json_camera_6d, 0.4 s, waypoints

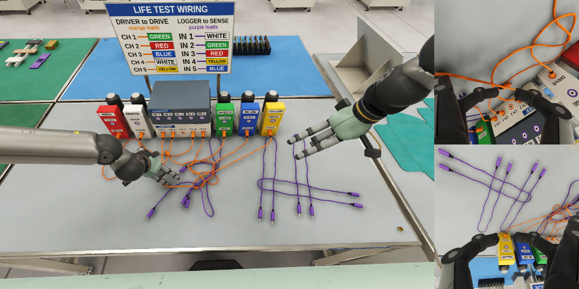R 303 -2 561, -16 45 88, -94 18 -27, 23, tips 0 -21 128, 23 102 130, 0 20 130, -23 103 129. L -236 63 750, -2 2 100, -66 -75 0, 24, tips 0 22 129, 23 -99 132, 0 -20 130, -23 -103 129. Base. Head -2 53. Camera 694, 0 -60 -80
{"right": {"position": [0.303, -0.002, 0.561], "rotation": [0.284, 0.871, -0.400, -0.945, 0.184, -0.270], "gripper": 0.023, "thumb": [0.000, -0.021, 0.128], "index": [0.023, 0.102, 0.130], "middle": [0.000, 0.020, 0.130], "ring": [-0.023, 0.103, 0.129]}, "left": {"position": [-0.236, 0.063, 0.750], "rotation": [-0.748, 0.664, -0.028, -0.664, -0.748, -0.004], "gripper": 0.024, "thumb": [0.000, 0.022, 0.129], "index": [0.023, -0.099, 0.132], "middle": [0.000, -0.020, 0.130], "ring": [-0.023, -0.103, 0.129]}, "base": [0.000, 0.000, 0.000], "head": [-0.033, 0.927]}

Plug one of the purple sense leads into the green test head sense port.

{"right": {"position": [0.302, -0.002, 0.561], "rotation": [0.285, 0.871, -0.400, -0.945, 0.185, -0.270], "gripper": 0.023, "thumb": [0.000, -0.021, 0.128], "index": [0.023, 0.103, 0.129], "middle": [0.000, 0.020, 0.130], "ring": [-0.023, 0.102, 0.129]}, "left": {"position": [-0.233, 0.037, 0.715], "rotation": [-0.757, 0.653, -0.028, -0.653, -0.757, -0.006], "gripper": 0.024, "thumb": [0.000, 0.022, 0.129], "index": [0.023, -0.105, 0.125], "middle": [0.000, -0.020, 0.130], "ring": [-0.023, -0.102, 0.130]}, "base": [0.000, 0.000, 0.000], "head": [-0.033, 0.926]}
